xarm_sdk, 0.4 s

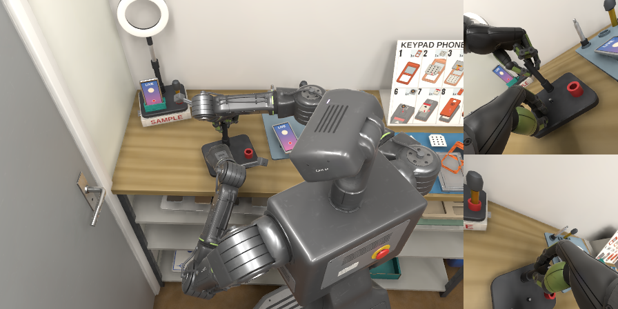R 568 36 106, 0 0 -100, 55 -84 0, 8, tips 16 36 123, 23 55 124, 7 64 126, -10 43 56, -22 42 51. L 482 80 33, 29 -4 -96, -95 13 -30, 2, tips 16 -40 124, 24 -56 125, 6 -56 125, -10 -40 66, -22 -39 60. Base. Camera -313 385 1148, 57 -24 -78, -45 -89 -5
right.set_servo_cartesian([567.6, 35.6, 106.3, 180.0, -0.2, 33.2])
right.set_gripper_position(73)
right.move_thumb(16.4, 36.2, 123.4)
right.move_index(23.3, 55.1, 124.2)
right.move_middle(6.8, 63.8, 125.9)
right.move_ring(-10.1, 43.0, 56.0)
right.move_little(-21.7, 41.6, 51.1)
left.set_servo_cartesian([481.8, 80.1, 32.6, -162.8, -0.3, -97.7])
left.set_gripper_position(16)
left.move_thumb(15.6, -39.6, 123.8)
left.move_index(23.5, -56.4, 125.3)
left.move_middle(6.3, -56.4, 125.0)
left.move_ring(-9.9, -39.8, 66.2)
left.move_little(-21.5, -38.9, 60.0)
base.move(0.0, 0.0, 0.0)

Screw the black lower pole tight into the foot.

right.set_servo_cartesian([565.6, 32.6, 105.5, 180.4, -0.2, 75.3])
right.set_gripper_position(162)
right.move_thumb(16.0, 31.6, 123.6)
right.move_index(23.5, 60.0, 124.1)
right.move_middle(6.8, 68.7, 126.0)
right.move_ring(-10.1, 41.9, 55.8)
right.move_little(-20.9, 40.7, 52.1)
left.set_servo_cartesian([480.6, 80.6, 15.3, -163.9, 0.3, -97.5])
left.set_gripper_position(202)
left.move_thumb(14.1, -18.6, 126.8)
left.move_index(23.6, -56.0, 125.5)
left.move_middle(6.3, -56.5, 124.8)
left.move_ring(-9.9, -39.7, 66.1)
left.move_little(-21.3, -38.9, 60.1)
base.move(-0.1, 0.0, 0.0)
